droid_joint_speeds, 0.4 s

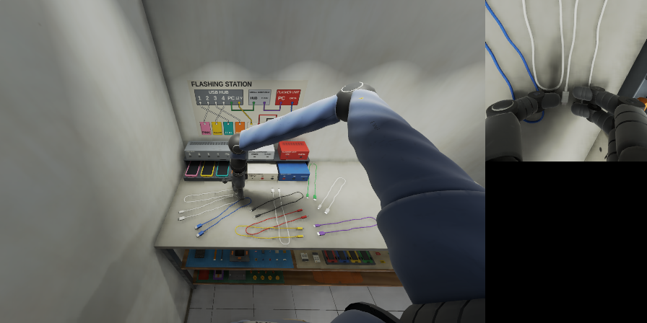R joints 95 25 -119 104 -61 -7 161, 738 -82 12, 10 1 -100, 99 11 10, 18, tips 0 -21 158, 15 19 160, -15 19 160. Torso joints 752. Base. Camera 142 -18 757, 75 -11 -65, -15 -99 0

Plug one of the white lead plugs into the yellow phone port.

[-0.01, 0.00, 0.00, -0.01, 0.00, 0.00, 0.00, 0.88, 0.000, 0.000, 0.000, 0.000, 0.000, 0.000, 0.000, 0.000, 0.000, 0.000, 0.000, 0.000, 0.000]
